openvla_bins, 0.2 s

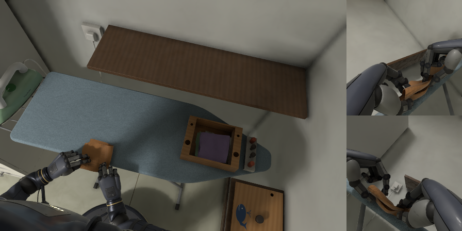R -282 206 939, -31 -59 75, -7 -77 -64, 0, tips 14 35 125, 23 49 125, 6 50 127, -10 43 56, -22 41 51. L -353 185 944, 73 -15 66, -46 60 65, 17, tips 15 -29 124, 24 -61 125, 6 -61 125, -10 -40 66, -21 -39 60. Base. Camera 1833, 7 -47 -88

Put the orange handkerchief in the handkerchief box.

128 128 128 128 128 128 0 128 128 128 128 128 128 128 128 128 128 128 128 128 128 128 127 127 126 128 128 128 21 128 126 128 128 130 128 128 130 128 128 128 128 128 128 128 128 128 128
